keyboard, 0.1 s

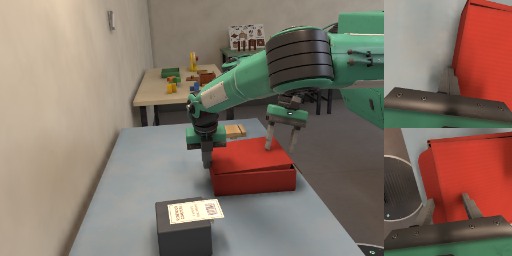R 237 410 972, -24 95 -18, -97 -26 -4, 60. L 17 438 945, 0 97 25, 100 -1 4, 0. Base. Camera 492, -2 32 95, 100 6 0

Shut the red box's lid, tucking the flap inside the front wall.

R> f2 w1 x1 L> z5
